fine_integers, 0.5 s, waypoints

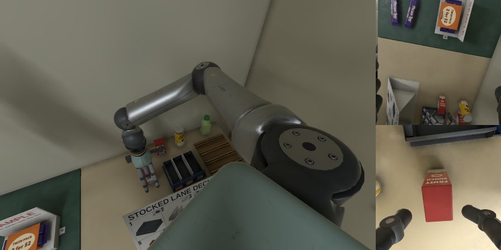R 485 -169 131, 0 0 -100, -94 35 0, 57, tips 0 -40 144, 23 101 130, 0 35 147, -23 102 130. L 541 242 517, 0 0 -100, 97 -26 0, 126, tips 0 76 145, 23 -74 147, 0 -74 147, -23 -74 147. Base. Head -46 47. Camera 111 -57 799, 47 -48 -74, -72 -70 0
48472,-16921,13071,17850,-25825,-28,5673,0,-3981,14448,2303,10145,13029,0,3462,14661,-2303,10172,13004,54071,24230,51666,24886,19159,-79,12610,0,7574,14486,2303,-7404,14655,0,-7404,14655,-2303,-7404,14655,0,0,0,-7977,8270

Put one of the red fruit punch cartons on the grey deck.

48506,-17004,10568,17856,-25830,98,4378,0,-3255,14454,2303,10247,12933,0,2762,14666,-2303,10322,12919,54077,24250,51664,24889,19164,-73,12610,0,7574,14486,2303,-7404,14655,0,-7404,14655,-2303,-7404,14655,-8,-4,3,-7973,8269
